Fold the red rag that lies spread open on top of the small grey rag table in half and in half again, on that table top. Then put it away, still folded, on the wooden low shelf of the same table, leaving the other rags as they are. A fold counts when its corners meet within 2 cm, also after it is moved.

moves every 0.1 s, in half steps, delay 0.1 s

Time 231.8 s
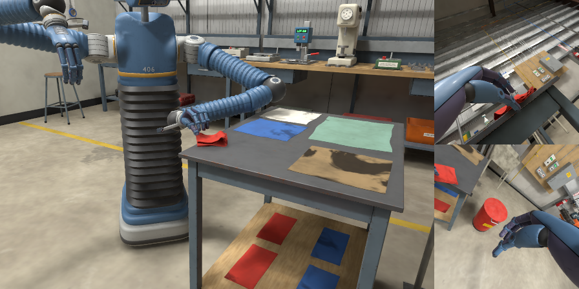C520 R389532479500600500560500420030t515519644i523564642m506564642r490565638e264490551 L482580503546537419481593532027t515480645i523437642m506438642r490437638e563557606

L503484497e499490496
L505482496499500498500e501488494
L505484496497500500500
L505492496497500500500
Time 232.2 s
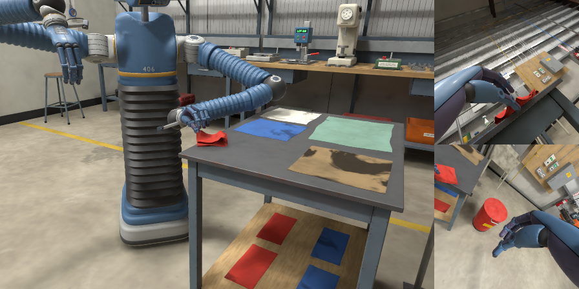C520 R389532479500600500560500420030t515519644i523564642m506564642r490565638e264490551 L482578502546536419482593531027t515480645i523437642m506438642r490437638e564555605

L506496495
L509502495499500498500
L509506495499500498500i500501500r500503500
L508508494t500495500i499503499m500501499r500506500
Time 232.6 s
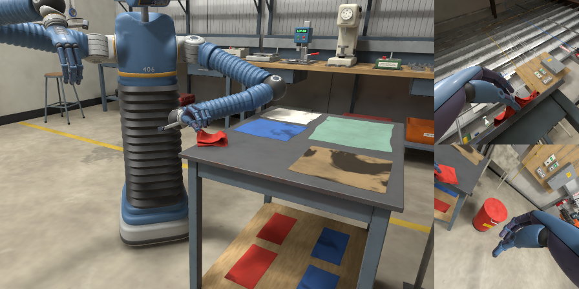C520 R389532479500600500560500420030t515519644i523564642m506564642r490565638e264490551 L484578501547535419483594530027t515480645i523437642m506438642r490437638e564555605

L505508496t500499500i500502500m500501500r500501500
L504506499t500499500i500501500r500501500
L503502500t500493500i500504499m500502500r500503500
Lt500501500i500501500m500499500r500500499
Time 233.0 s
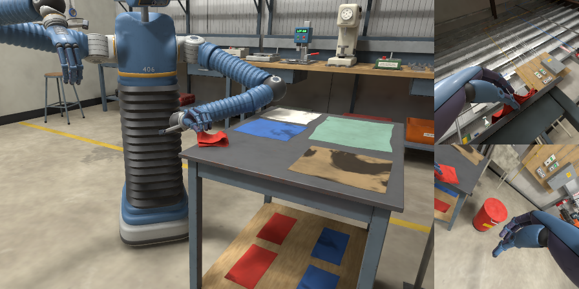C520 R389532479500600500560500420030t515519644i523564642m506564642r490565638e264490551 L485580500547534418483594530024t515477645i523439642m506439642r490440638e564556606

L501498502t500494500i500503499m500502499r500502500
Lt500503500i500499501m500501501r500497500
hold
Lt500501500i500499501m500500501r500501500
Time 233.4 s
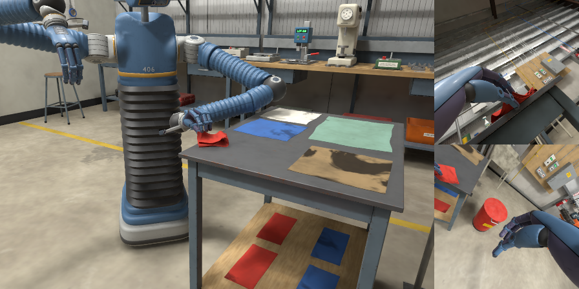C520 R389532479500600500560500420030t515519644i523564642m506564642r490565638e264490551 L485580499547534418483594530017t515473645i523442641m506440642r490441637e564556606

L501498504t500501500m500501500
L501502504t500496500i500502499m500502499r500506500
L500504503t500501500i500501500r500501500
L500502503t500497500i500504500m500504500r500503500
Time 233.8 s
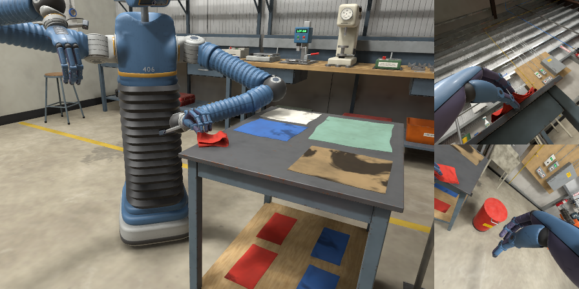C520 R389532479500600500560500420030t515519644i523564642m506564642r490565638e264490551 L485581500547534418483594530018t515474645i523442642m506441642r490444637e564557606

L499502506t500497499i500504500m500504500r500503500
L499502506i500505500m500505500
Lt500496499i500504500m500504500e496498495
L498496504t500496500i500503499m500502500r500504500
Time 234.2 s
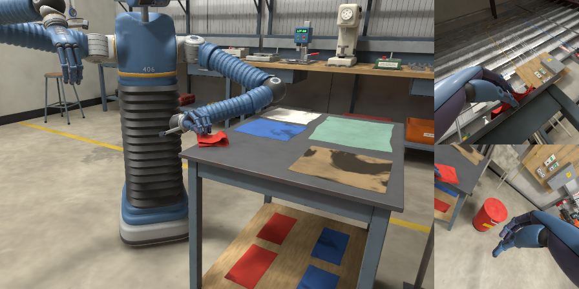C520 R389532479500600500560500420030t515519644i523564642m506564642r490565638e264490551 L485582500547534418483594530010t515471644i523446642m506446642r490447637e564558606

L493494511t500489500i499506498m500503499r500506500
L488496517t501486499i499508497m500504498r500506500
L487494519t501490499i499506498
L488494517t501492499i499505498m500503499
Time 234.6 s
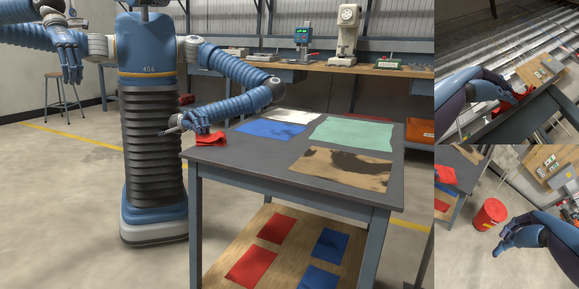C520 R389532479500600500560500420030t515519644i523564642m506564642r490565638e264490551 L483582502547534418483594530002t515466644i523449642m506448642r490453638e563558605

L492494512t501494500i499504499r500499500
L496492508t500498500i500501500m500501500r500496500
L500490503t500505500i500496500m500496500r500491500
L503490500t500503500i500499500m500499500r500495500
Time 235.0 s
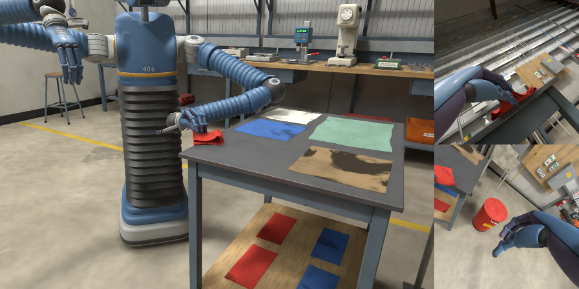C520 R389532479500600500560500420030t515519644i523564642m506564642r490565638e264490551 L481581504546534418483594530003t515467644i523448642m506448642r490451637e563558605

L503492500t500507500i500496500m500496500r500494500
L504492499t500502500i500499500m500499500r500498500e499494496
L506496495499500498500t500505500i500496500m500496500r500495500e499494496
L509502492t500506500i500494500m500494500r500494500e499500498
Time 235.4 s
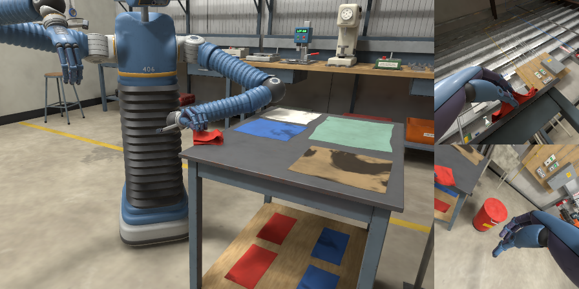C520 R389532479500600500560500420030t515519644i523564642m506564642r490565638e264490551 L481580504547534418483594530012t515472644i523445642m506445642r490445637e563557605

L511508491497500500500e498504501
L514508489497500500500
L513502487
L512498490
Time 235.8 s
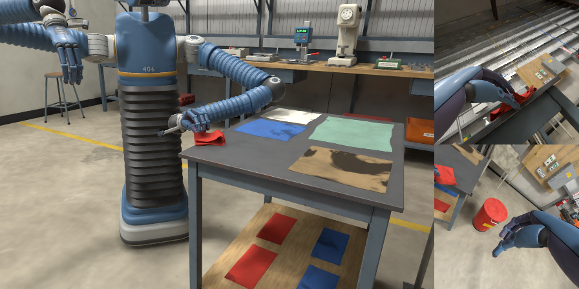C520 R389532479500600500560500420030t515519644i523564642m506564642r490565638e264490551 L484581501547533418484595528022t515477644i523439642m506439642r490439637e563557605

L508492494501500502500
L504490499
L501492502501500502500
hold
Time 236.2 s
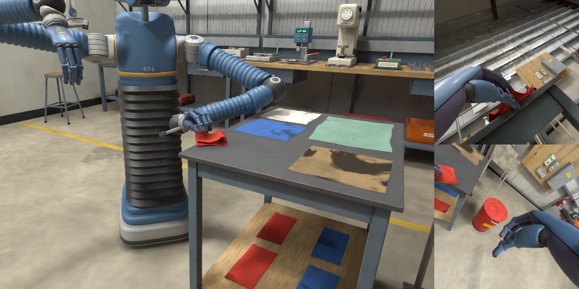C520 R389532479500600500560500420030t515519644i523564642m506564642r490565638e264490551 L485581499547533418483594529023t515477644i523439642m506439642r490439637e563557606

hold
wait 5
L500500503t500499500i500503500m500503500r500502500
L498502504t500497500i500502500m500501500r500505500
Lt500491500i499504499m500502499r500505500
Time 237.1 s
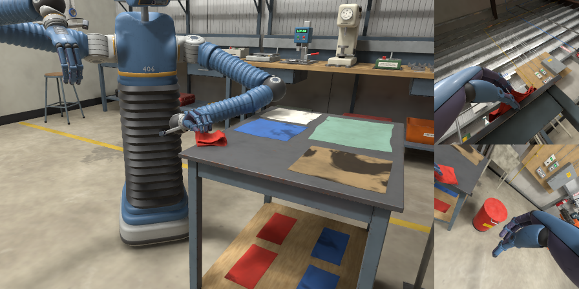C520 R389532479500600500560500420030t515519644i523564642m506564642r490565638e264490551 L485581500547534418483594529021t515476644i523441642m506440642r490440637e563557606

L501500504t500497500i500502500m500502500r500502500
L501500504t500496499i500504500m500504500r500503500
L501500504t500497500m500504501r500505500
L500500503t500495499i500504500m500505500r500505500
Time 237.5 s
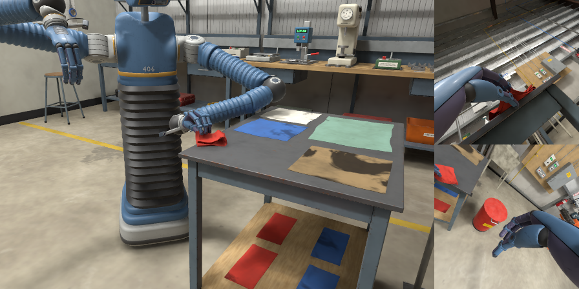C520 R389532479500600500560500420030t515519644i523564642m506564642r490565638e264490551 L485582500547534418483594529011t515470644i523444642m506444642r490445638e563557606

L500500503t500495499i500504500m500505500r500505500
Lt500496499i500504500m500505500r500505500
Lt500495499i500505500m500505500r500505500
Lt500499500i500506500m500506500r500505500
